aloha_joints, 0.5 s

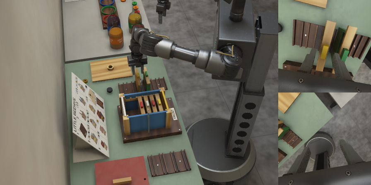R joints 131 39 -121 122 -71 24 -1, 449 -283 1089, 0 0 -100, -18 -98 0, 70. L joints 99 -3 -119 76 -63 16 100, 556 19 903, 0 0 -100, -94 -33 0, 40. Torso joints 749. Base. Camera 247 1534 2382, 14 -67 -73, -99 -17 -3
[1.732, -0.060, -2.084, 1.325, -1.098, 0.280, 1.751, 0.36, 2.282, 0.686, -2.107, 2.133, -1.241, 0.419, -0.022, 0.63, 0.749, 0.000, 0.000, 0.000]

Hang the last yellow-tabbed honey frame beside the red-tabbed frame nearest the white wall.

[1.702, -0.073, -2.126, 1.305, -1.053, 0.270, 1.752, 0.36, 2.282, 0.685, -2.107, 2.133, -1.241, 0.420, -0.021, 0.63, 0.749, 0.000, 0.000, 0.000]
